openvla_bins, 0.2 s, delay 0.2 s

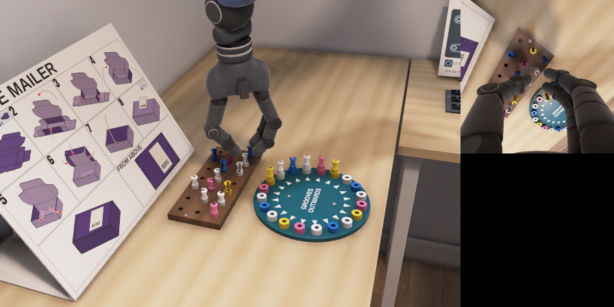R 28 -17 916, 11 82 56, 97 -21 12, 20, tips 0 -22 176, 15 21 178, -15 21 178. Base. Camera 538, -5 -85 -53

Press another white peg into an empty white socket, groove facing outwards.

128 128 128 128 128 128 35 128 128 128 128 128 128 128 128 128 128 128 128
